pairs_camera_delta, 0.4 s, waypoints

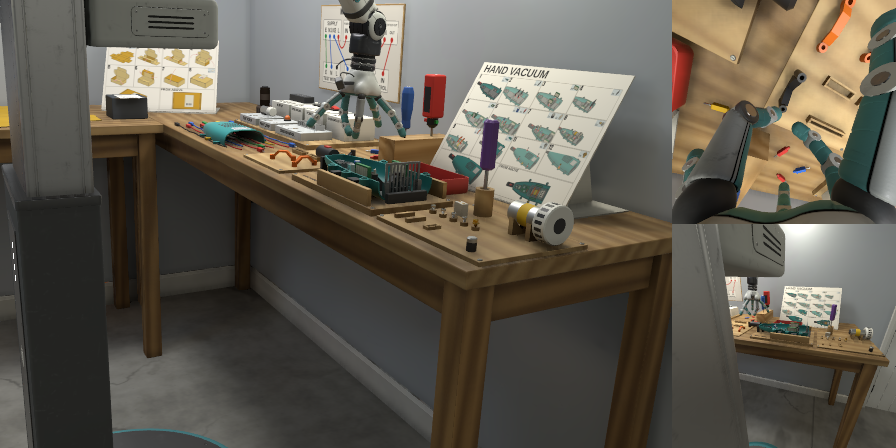R 46 -226 1704, -11 96 27, -7 -27 96, 86, tips 0 -18 147, 112 -37 129, 11 15 146, -69 95 130, -110 -36 130. Base. Camera 1179, 4 -96 -27

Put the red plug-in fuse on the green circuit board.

position x=+0 y=-13 z=-12 rotation rx=+0.5 ry=+4.2 rz=+1.8 grip=-1 thumb thumb_x=+0 thumb_y=+0 thumb_z=+0 index index_x=+0 index_y=+0 index_z=+0 middle middle_x=+0 middle_y=+0 middle_z=+0 ring ring_x=+0 ring_y=+1 ring_z=-1 little little_x=-1 little_y=+0 little_z=-1 | base forward=+0 left=+0 turn_left=+0.0
